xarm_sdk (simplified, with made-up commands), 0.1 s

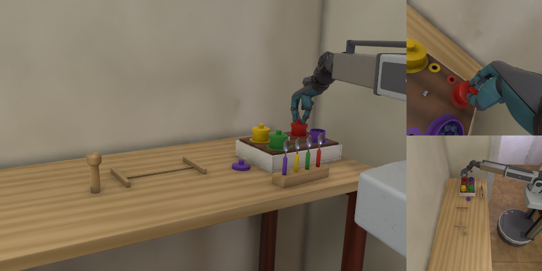R 885 -122 117, 1 0 -100, 98 18 1, 18, tips 15 33 122, 24 66 123, 6 65 123, -8 29 67, -17 30 59. Base. Camera -462 670 464, 92 -30 -26, -31 -95 2
arm.set_servo_cartesian([884.9, -122.0, 116.5, 179.6, 0.1, 100.4])
arm.set_gripper_position(162)
arm.move_thumb(15.0, 32.9, 121.6)
arm.move_index(24.0, 66.1, 123.0)
arm.move_middle(6.3, 65.1, 122.8)
arm.move_ring(-7.6, 28.9, 66.8)
arm.move_little(-16.9, 30.4, 58.7)
base.move(0.0, 0.0, 0.0)

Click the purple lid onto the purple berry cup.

arm.set_servo_cartesian([885.0, -122.1, 116.4, 179.6, 0.1, 100.5])
arm.set_gripper_position(249)
arm.move_thumb(15.0, 27.1, 121.7)
arm.move_index(24.0, 68.9, 123.0)
arm.move_middle(6.3, 69.2, 122.9)
arm.move_ring(-8.2, 28.9, 72.5)
arm.move_little(-17.9, 31.4, 66.7)
